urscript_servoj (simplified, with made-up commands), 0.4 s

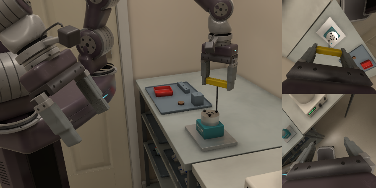R joints 27 -19 7 144 39 30 118, 322 -245 280, 47 11 -87, 8 -99 -8, 94. L joints 6 18 24 89 0 50 65, 464 232 191, -1 0 -100, -95 32 1, 75. Torso joints 697. Base. Camera 601 -594 503, -41 83 -38, 91 41 -7
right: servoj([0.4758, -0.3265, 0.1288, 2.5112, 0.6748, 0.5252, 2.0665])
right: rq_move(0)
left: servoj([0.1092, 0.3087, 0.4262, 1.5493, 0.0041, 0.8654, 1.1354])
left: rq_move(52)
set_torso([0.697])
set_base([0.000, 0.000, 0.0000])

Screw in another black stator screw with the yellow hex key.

right: servoj([0.4763, -0.3265, 0.1290, 2.5112, 0.6752, 0.5253, 2.0657])
left: servoj([0.1070, 0.3215, 0.4198, 1.5355, -0.0006, 0.8736, 2.0865])
left: rq_move(79)
set_base([0.000, 0.000, -0.0001])
